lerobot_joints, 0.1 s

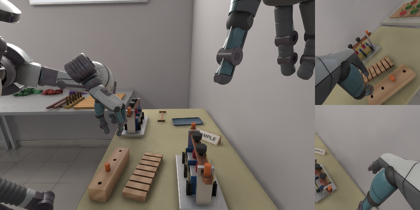R joints 23 110 19 91 106 -64 8, 680 -612 430, 0 0 -100, 100 0 0, 119, tips 21 -14 152, 30 130 154, 6 130 155. L joints 99 12 -71 128 46 -99 61, 494 -202 173, 0 1 -100, -77 63 0, 15, tips 21 -33 153, 23 -84 155, 9 -54 92. Torso joints 404. Base. Camera 446 -784 461, 35 88 -32, 93 -37 -2
{"right_j1.pos": 23.2, "right_j2.pos": 110.2, "right_j3.pos": 19.1, "right_j4.pos": 91.1, "right_j5.pos": 105.5, "right_j6.pos": -64.5, "right_j7.pos": 8.3, "right_grip.pos": 100, "right_thumb_x.pos": 21.3, "right_thumb_y.pos": -13.6, "right_thumb_z.pos": 151.9, "right_index_x.pos": 29.9, "right_index_y.pos": 129.6, "right_index_z.pos": 153.6, "right_middle_x.pos": 5.7, "right_middle_y.pos": 130.3, "right_middle_z.pos": 154.5, "left_j1.pos": 98.7, "left_j2.pos": 12.2, "left_j3.pos": -71.0, "left_j4.pos": 127.9, "left_j5.pos": 46.3, "left_j6.pos": -98.5, "left_j7.pos": 61.0, "left_grip.pos": 13, "left_thumb_x.pos": 21.2, "left_thumb_y.pos": -33.3, "left_thumb_z.pos": 152.9, "left_index_x.pos": 23.1, "left_index_y.pos": -83.9, "left_index_z.pos": 154.6, "left_middle_x.pos": 8.8, "left_middle_y.pos": -54.4, "left_middle_z.pos": 92.4, "t1.pos": 403.8, "forward.pos": 0.0, "left.pos": 0.0, "turn_left.pos": 0.0}

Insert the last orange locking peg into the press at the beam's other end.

{"right_j1.pos": 23.2, "right_j2.pos": 110.2, "right_j3.pos": 19.1, "right_j4.pos": 91.1, "right_j5.pos": 105.5, "right_j6.pos": -64.4, "right_j7.pos": 8.4, "right_grip.pos": 100, "right_thumb_x.pos": 21.2, "right_thumb_y.pos": -13.5, "right_thumb_z.pos": 151.9, "right_index_x.pos": 30.0, "right_index_y.pos": 129.5, "right_index_z.pos": 153.6, "right_middle_x.pos": 5.7, "right_middle_y.pos": 130.2, "right_middle_z.pos": 154.5, "left_j1.pos": 98.8, "left_j2.pos": 9.0, "left_j3.pos": -75.3, "left_j4.pos": 125.8, "left_j5.pos": 44.6, "left_j6.pos": -95.4, "left_j7.pos": 62.2, "left_grip.pos": 13, "left_thumb_x.pos": 21.5, "left_thumb_y.pos": -33.8, "left_thumb_z.pos": 153.0, "left_index_x.pos": 23.1, "left_index_y.pos": -83.8, "left_index_z.pos": 154.5, "left_middle_x.pos": 8.8, "left_middle_y.pos": -54.5, "left_middle_z.pos": 92.2, "t1.pos": 404.0, "forward.pos": -0.2, "left.pos": 0.1, "turn_left.pos": 0.0}
